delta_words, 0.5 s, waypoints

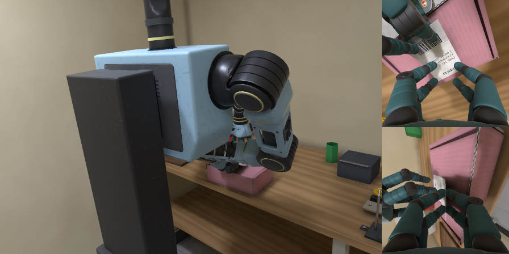R 113 512 1082, 56 56 60, -38 83 -41, 0, tips 18 -5 130, 19 6 130, -19 6 130, -19 -6 130. L 163 502 1138, 1 100 1, -27 -1 96, 30, tips 18 23 131, 19 -23 131, -19 -23 131, -19 23 131. Base. Camera 1410, -3 31 95, 100 10 0

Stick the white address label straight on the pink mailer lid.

R down 1 tipaway 0t500508497i500486493m500486493r500513493 L left 2 down 26 near 1 tipaway 0 open 1t500500500i500500500m500499500r500500500 B500500500
